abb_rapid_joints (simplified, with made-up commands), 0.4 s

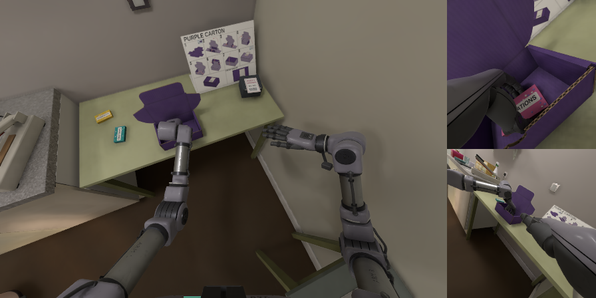R joints 11 34 121 75 -83 -21, 467 -237 945, 1 31 -95, 59 77 25, 29, tips 56 104 74, 30 143 97, 5 153 102, -20 145 97, -44 123 85. L joints 27 -8 74 -17 -65 17, 634 232 799, 0 0 -100, -97 -23 0, 53, tips 15 -13 124, 24 -81 125, 5 -81 125, -14 -81 122, -34 -76 109. Torso joints 421. Base. Head 0 66. Camera 220 0 1511, 41 0 -91, 0 -100 0
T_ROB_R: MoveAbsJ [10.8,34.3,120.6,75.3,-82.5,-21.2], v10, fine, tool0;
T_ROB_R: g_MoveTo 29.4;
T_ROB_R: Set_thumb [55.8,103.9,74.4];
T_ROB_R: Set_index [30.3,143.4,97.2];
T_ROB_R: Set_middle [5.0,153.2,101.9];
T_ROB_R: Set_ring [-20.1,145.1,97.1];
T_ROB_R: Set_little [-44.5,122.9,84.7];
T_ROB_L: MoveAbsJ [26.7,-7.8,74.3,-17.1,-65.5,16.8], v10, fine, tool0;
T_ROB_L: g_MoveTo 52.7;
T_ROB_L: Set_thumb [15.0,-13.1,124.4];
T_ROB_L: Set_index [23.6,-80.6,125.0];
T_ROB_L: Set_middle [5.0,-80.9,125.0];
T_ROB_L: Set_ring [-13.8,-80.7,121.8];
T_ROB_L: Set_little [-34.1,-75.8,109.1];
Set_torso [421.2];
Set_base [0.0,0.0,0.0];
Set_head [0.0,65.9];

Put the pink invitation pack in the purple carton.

T_ROB_R: g_MoveTo 29.1;
T_ROB_R: Set_thumb [55.6,103.5,74.2];
T_ROB_R: Set_index [30.2,142.6,97.1];
T_ROB_R: Set_middle [5.0,152.8,102.2];
T_ROB_R: Set_ring [-20.0,145.0,97.2];
T_ROB_R: Set_little [-44.2,123.6,84.3];
T_ROB_L: MoveAbsJ [26.7,-7.8,74.3,-17.5,-65.5,17.3], v10, fine, tool0;
T_ROB_L: g_MoveTo 54.2;
T_ROB_L: Set_thumb [14.9,-12.0,124.4];
T_ROB_L: Set_index [23.6,-81.7,125.0];
T_ROB_L: Set_middle [5.0,-82.0,125.0];
T_ROB_L: Set_ring [-13.8,-81.7,121.8];
T_ROB_L: Set_little [-34.6,-75.9,109.1];
Set_base [-0.1,0.1,0.0];
